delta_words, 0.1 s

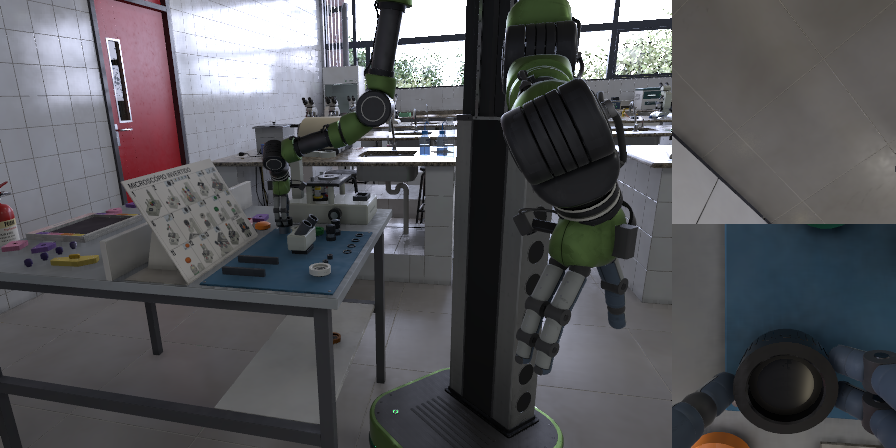R -192 391 1488, 0 100 0, -9 0 -100, 51, tips 0 -34 146, 12 34 147, -12 34 146. L 257 263 449, 0 100 0, 87 0 50, 126, tips 0 75 145, 12 -74 147, -12 -74 147. Base. Camera 438, -1 27 96, 100 4 0

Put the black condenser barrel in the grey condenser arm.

R down 1 close 16t500511498i500492499m500492499 L right 0 tipaway 0 B500500500
